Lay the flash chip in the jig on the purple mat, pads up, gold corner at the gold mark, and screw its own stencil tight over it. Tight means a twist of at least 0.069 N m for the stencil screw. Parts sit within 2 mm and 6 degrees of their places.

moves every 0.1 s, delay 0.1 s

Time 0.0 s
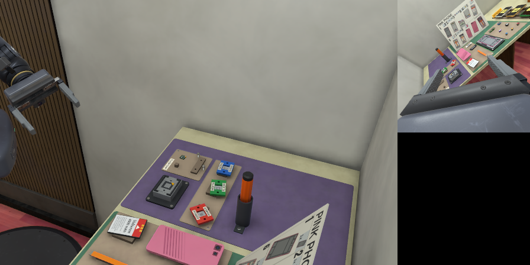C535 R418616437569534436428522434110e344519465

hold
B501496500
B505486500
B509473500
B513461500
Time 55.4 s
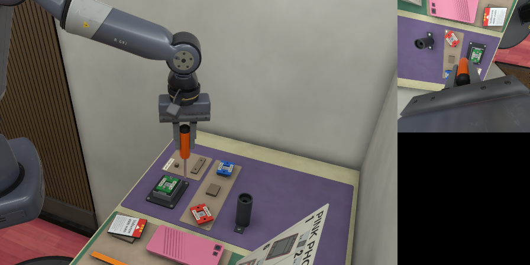C535 R493628428500600499401500489023e418530426

R473513513501489500500
R485516506501494501500
R495517502
R499514500500500500500
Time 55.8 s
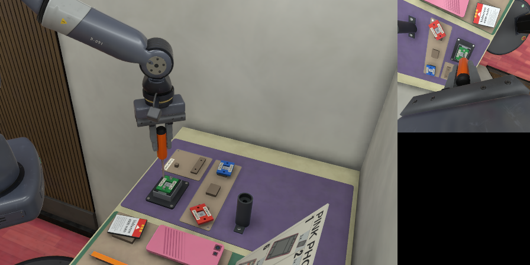C535 R480634433500600500404500473023e412527427

R500508500
R500502499
hold
hold
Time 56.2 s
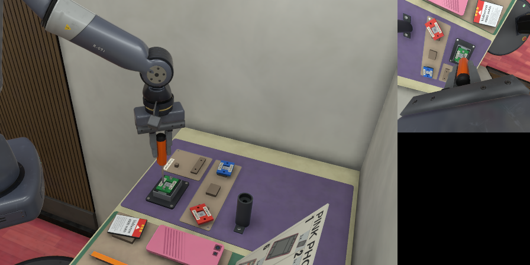C535 R480638433500600500404500473023e414528428

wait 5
R500503499
R501506498
R501507497
R500506498
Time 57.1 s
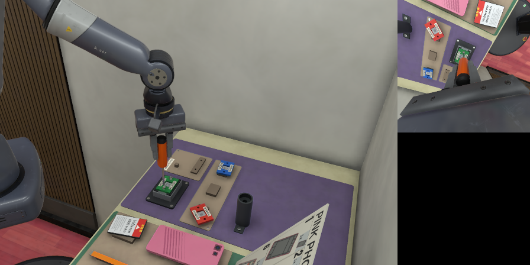C535 R481640432500600500404500473023e415529428

R499506499500500499500
R499505500
R500505500
hold
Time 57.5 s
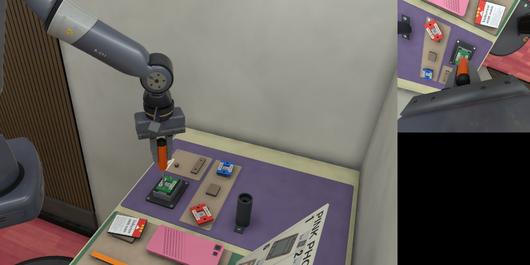C535 R481641432500600499404500473023e416529427

hold
R500505500500513500500
R500505500500527499500
R500505500500539499500
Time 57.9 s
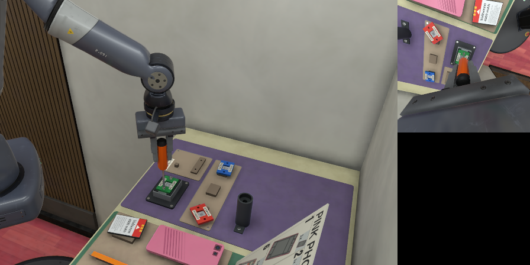C535 R481641432500600499401500486023e416529427

R500505500501547499500
R501505499501551499500
R501505499501552499500
R501505499500552499500
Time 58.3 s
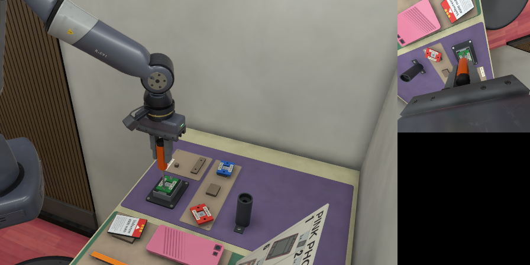C535 R481641432500600500415500552023e416529427

R500505500500553499500
R500505499500552499500
R500505499500552499500
R500505499500552499500
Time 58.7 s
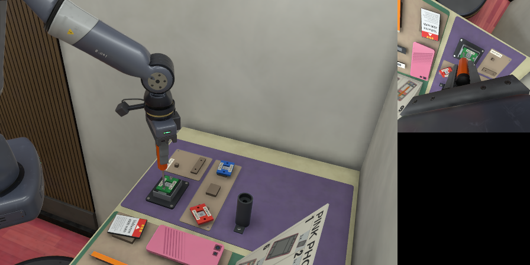C535 R481641432499600500476500597023e416529427

R500505499500552499500
R500505499500553499500
R500505499499553499500
R500505499499552499500
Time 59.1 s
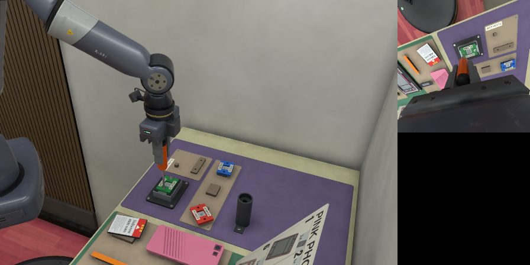C535 R481642432500600500550500587023e416529427

R500505498500552499500
R500505498500552499500
R499505499499553499500
R499505499499553499500
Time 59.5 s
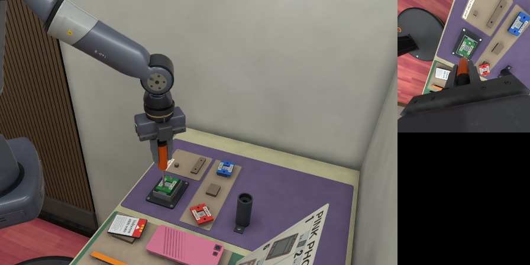C535 R481642432500600501596500527023e416529427

R499505499499552499500
R499505499500552500500
R499505499500552500500
R499505499500553500500
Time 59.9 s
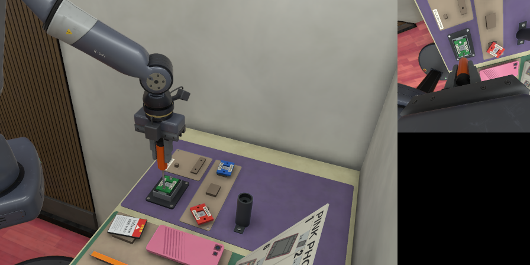C535 R481642432500600501588500452023e416529427

R499505499499551500500
R499505499499544500500
R499505499500534500500
R499505499500519500500
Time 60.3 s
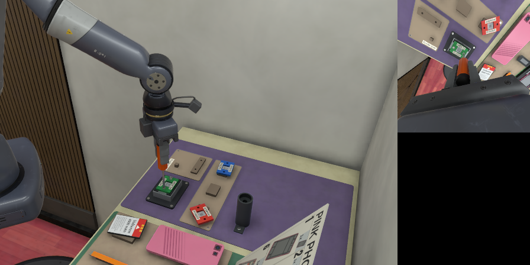C535 R481642432500600500537500407023e416529427

hold
hold
R499501499
R499498499499498500500
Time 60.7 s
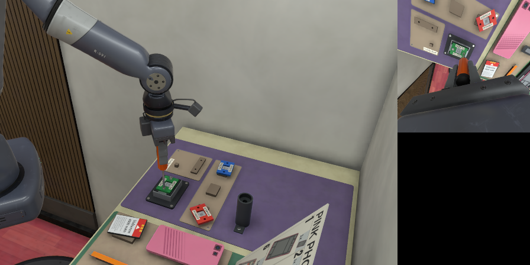C535 R481642432500600500527500404023e416529427

R499497499499487500500
R499497499499473500500
R500498499499460500500
R500499500500451501500
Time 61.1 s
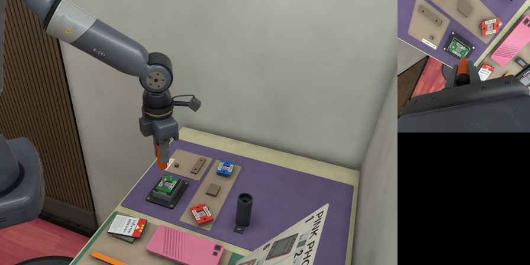C535 R480641432501600500553499415023e415529427

R500500500500447501500
R500500499500447500500
R500500499500446500500
R500499500500447500500
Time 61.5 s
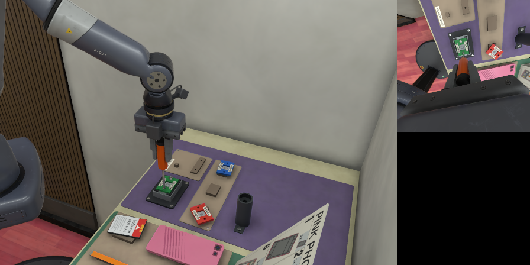C535 R481641432500600500597500478023e415529427

R500499500500447500500
R500500500500446500500
R499500500499446501500
R499500500499446501500
